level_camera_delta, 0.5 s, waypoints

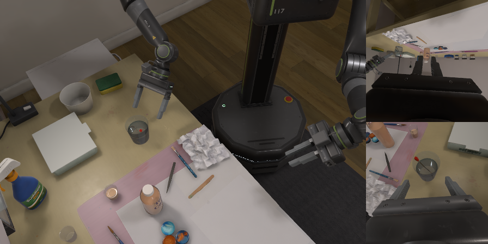R -175 869 678, -38 68 -63, -86 0 51, 92. L 256 788 428, -79 60 -11, 13 0 -99, 20. Camera 1709, -5 81 58, 100 6 0

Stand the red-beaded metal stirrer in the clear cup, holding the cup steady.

R500501499500500500500 L500500500500500500500
